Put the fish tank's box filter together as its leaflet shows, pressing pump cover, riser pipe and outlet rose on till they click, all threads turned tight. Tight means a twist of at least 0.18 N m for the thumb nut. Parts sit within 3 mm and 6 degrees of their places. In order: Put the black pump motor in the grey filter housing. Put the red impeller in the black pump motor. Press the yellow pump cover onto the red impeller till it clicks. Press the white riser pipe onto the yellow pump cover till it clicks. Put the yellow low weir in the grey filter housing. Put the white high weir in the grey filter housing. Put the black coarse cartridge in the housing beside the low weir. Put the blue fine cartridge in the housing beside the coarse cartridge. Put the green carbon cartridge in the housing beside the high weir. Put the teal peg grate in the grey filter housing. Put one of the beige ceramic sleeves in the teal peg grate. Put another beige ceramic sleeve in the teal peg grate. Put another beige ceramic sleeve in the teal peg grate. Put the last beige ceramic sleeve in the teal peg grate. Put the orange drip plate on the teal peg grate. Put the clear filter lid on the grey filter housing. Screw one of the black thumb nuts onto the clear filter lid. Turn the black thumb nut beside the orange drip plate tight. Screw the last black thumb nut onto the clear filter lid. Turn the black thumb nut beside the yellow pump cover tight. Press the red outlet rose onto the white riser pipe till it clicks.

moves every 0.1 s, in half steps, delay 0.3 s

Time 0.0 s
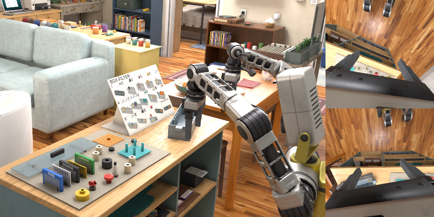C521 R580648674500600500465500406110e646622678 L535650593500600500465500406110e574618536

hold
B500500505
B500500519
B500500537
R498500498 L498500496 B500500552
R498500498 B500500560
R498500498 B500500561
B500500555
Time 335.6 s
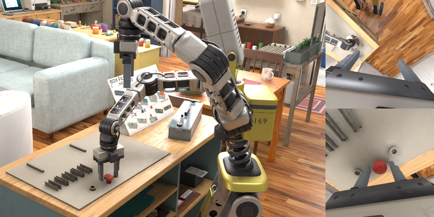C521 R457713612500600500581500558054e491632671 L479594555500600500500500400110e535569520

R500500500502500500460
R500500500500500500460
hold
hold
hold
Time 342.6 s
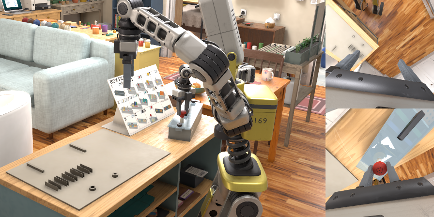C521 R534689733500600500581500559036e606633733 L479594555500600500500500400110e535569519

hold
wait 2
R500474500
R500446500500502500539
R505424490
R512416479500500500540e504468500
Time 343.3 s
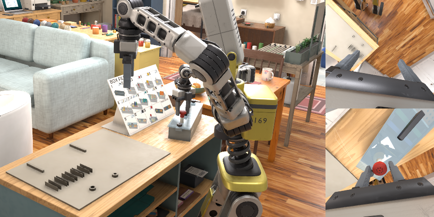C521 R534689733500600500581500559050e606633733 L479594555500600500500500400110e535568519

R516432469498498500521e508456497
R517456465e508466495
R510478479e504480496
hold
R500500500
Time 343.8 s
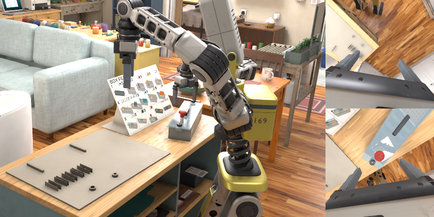C521 R535672730499600500581500559110e607627732 L479594555500600500500500400110e535569519

hold
hold
hold
hold
hold
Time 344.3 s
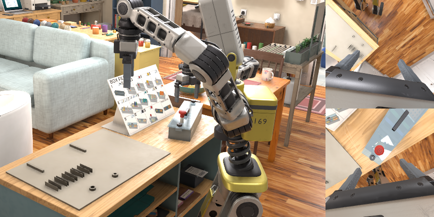C521 R537667727500600500581501559110e608625732 L479594555500600500500500400110e535569520

hold
hold
hold
hold
hold
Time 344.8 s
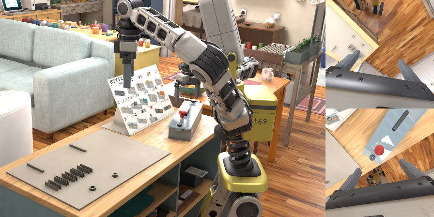C521 R537667727500600500581501559110e608625732 L479594555500600500500500400110e535569520

done
